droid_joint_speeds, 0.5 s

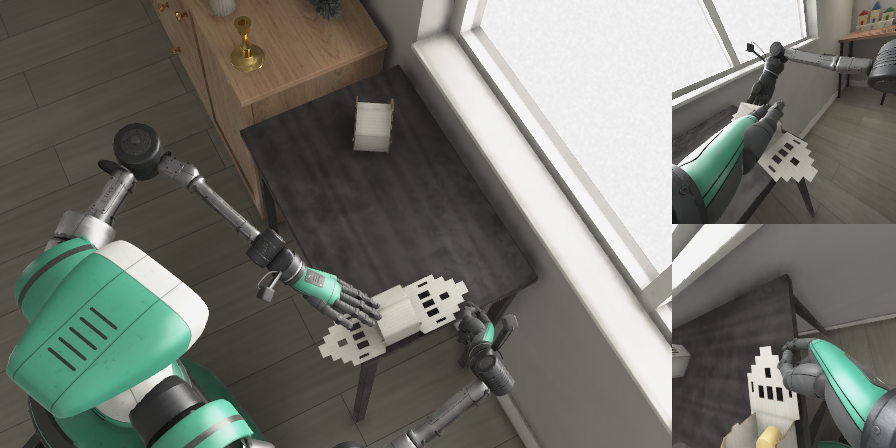R joints 64 39 -19 61 81 -82 55, 671 -278 849, -6 92 -38, 71 -22 -66, 0, tips 33 78 95, 29 109 122, 5 40 64, -10 38 59, -22 37 55. L joints 108 32 -96 115 74 -34 52, 440 -132 885, -19 -40 -90, -68 71 -18, 30, tips 55 -104 74, 27 -143 97, 6 -154 101, -17 -148 93, -39 -121 88. Torso joints 146. Base. Camera 116 -503 2450, 28 31 -91, 76 -65 2

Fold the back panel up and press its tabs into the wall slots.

[0.00, -0.03, -0.02, 0.02, -0.02, 0.02, 0.04, 1.00, 0.000, 0.000, 0.000, 0.000, 0.000, 0.000, 0.000, 0.000, 0.000, 0.000, 0.000, 0.000, 0.000, 0.000, 0.000, 0.00, 0.00, 0.00, 0.00, 0.00, 0.00, 0.00, 0.71, 0.000, 0.000, 0.000, 0.000, 0.000, 0.000, -0.002, 0.005, 0.005, -0.001, 0.005, 0.006, 0.000, 0.000, 0.000, 0.000, 0.000, 0.000, 0.000]
